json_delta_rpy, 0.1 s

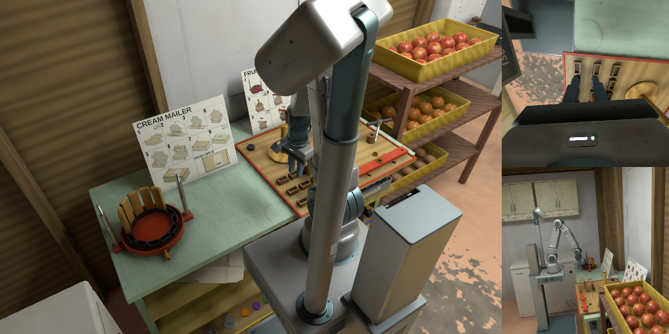R 345 -85 171, 0 1 -100, 98 19 0, 26. Base. Camera -379 450 1005, 66 -33 -67, -49 -87 -5

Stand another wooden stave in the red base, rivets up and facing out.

{"arm": {"position": {"x": -5.6, "y": -20.0, "z": -1.6}, "rotation": {"roll": 0.0, "pitch": 0.0, "yaw": -2.1}}}
